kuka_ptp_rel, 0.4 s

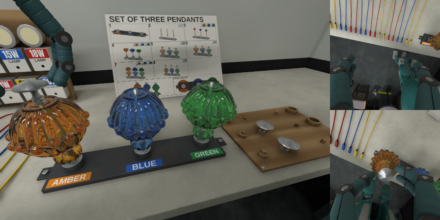R joints 116 24 -87 88 106 -79 149, 406 88 182, 0 0 -100, 44 -90 0, 45, tips 0 -31 146, 12 29 147, -12 33 147. L joints 11 125 10 117 -55 82 -55, 335 372 292, 0 0 -100, 7 -100 0, 126, tips 0 75 145, 12 -74 147, -12 -74 147. Torso joints 470. Base. Head -18 32. Camera 193 -28 242, 80 -26 -53, -31 -95 0

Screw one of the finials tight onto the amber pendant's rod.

R: PTP_REL {A1 -2.13, A2 0.04, A3 3.09, A4 0.54, A5 -2.59, A6 -2.82, A7 -39.67}
R: GRIP(43.3)
R: SET_middle({middle_x 0.0, middle_y -1.1, middle_z 0.5})
L: PTP_REL {A1 0.45, A2 -0.15, A3 -0.12, A4 0.05, A5 -0.06, A6 0.23, A7 0.11}
